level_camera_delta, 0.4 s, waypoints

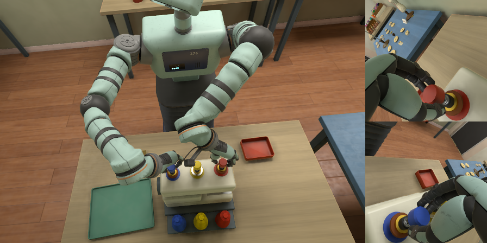R -75 637 245, 0 100 0, 84 0 55, 27, tips 12 20 104, 21 60 106, 5 59 105. L 92 637 258, 0 100 1, -99 0 12, 28, tips 13 -20 105, 20 -60 106, 6 -61 106. Base. Camera 903, -5 83 55, 100 6 0

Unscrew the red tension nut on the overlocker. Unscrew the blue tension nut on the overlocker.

R500501501499581501506t500496500i499502499m500503500 L499499499500580501505t499504500i499498499m500498499 B500500500
